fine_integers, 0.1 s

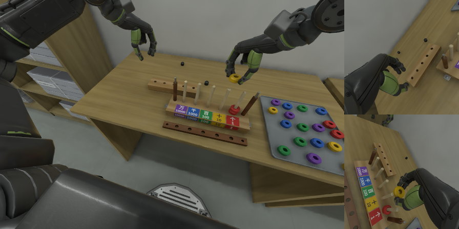R 474 -74 996, 2 1 -100, 76 65 2, 28, tips 15 24 124, 24 68 125, 6 67 126, -10 43 56, -22 42 51. L 516 253 1001, 2 -2 -100, -91 42 -3, 32, tips 15 -23 124, 24 -70 125, 6 -71 126, -10 -40 66, -21 -40 59. Base. Camera 94 23 1223, 60 18 -78, 29 -96 0
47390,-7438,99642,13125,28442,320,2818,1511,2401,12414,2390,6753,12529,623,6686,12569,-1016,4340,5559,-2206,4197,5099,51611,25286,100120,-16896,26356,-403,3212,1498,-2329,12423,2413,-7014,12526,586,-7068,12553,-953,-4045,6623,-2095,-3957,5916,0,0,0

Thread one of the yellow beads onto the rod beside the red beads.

47403,-7428,99243,13115,28420,261,1346,1607,3890,12035,2287,6014,12355,591,5948,12346,-1029,4370,5537,-2168,4195,5099,51633,25298,100106,-16896,26358,-406,3216,1527,-2284,12448,2413,-7069,12550,584,-7087,12559,-955,-4044,6627,-2075,-3959,5928,0,2,0
